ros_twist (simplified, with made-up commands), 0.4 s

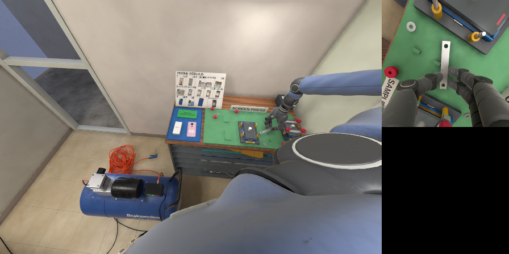R 407 -864 55, 0 0 -100, 99 -10 0, 9, tips 0 -16 177, 15 15 178, -15 15 178. Base. Head -28 52. Camera 119 -47 879, 54 -28 -79, -47 -88 -1

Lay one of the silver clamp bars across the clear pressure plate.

twist: {linear: {x: 0.000, y: 0.001, z: -0.032}, angular: {x: 0.00, y: 0.00, z: 0.00}}
gripper: {position: 0.009}
thumb: {thumb_x: 0.000, thumb_y: 0.000, thumb_z: 0.000}
index: {index_x: 0.000, index_y: 0.000, index_z: 0.000}
middle: {middle_x: 0.000, middle_y: 0.000, middle_z: 0.000}
cmd_vel: {linear: {x: 0.000, y: 0.000}, angular: {z: 0.000}}
head: {pan: 0.00, tilt: 0.00}
